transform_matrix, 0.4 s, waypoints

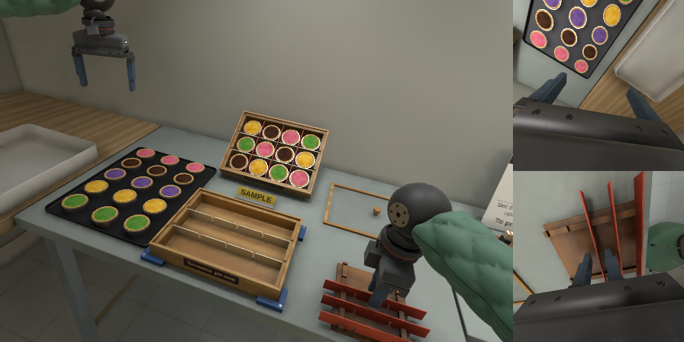R 422 -653 37, 0 0 -100, -94 35 0, 24. L 867 -30 252, 0 0 -100, 0 100 0, 110. Camera 82 -356 513, 84 -9 -53, -4 -99 11
right matrix: -0.348 -0.938 -0.004 0.422 -0.938 0.348 0.001 -0.653 0.000 0.004 -1.000 0.037; gripper: 0.024
left matrix: -1.000 0.000 -0.002 0.867 0.000 1.000 0.002 -0.030 0.002 0.002 -1.000 0.252; gripper: 0.110

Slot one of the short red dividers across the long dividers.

right matrix: -0.347 -0.938 -0.002 0.422 -0.938 0.347 0.003 -0.653 -0.002 0.003 -1.000 0.032
left matrix: -1.000 -0.001 -0.001 0.867 -0.001 1.000 0.001 -0.029 0.001 0.001 -1.000 0.252
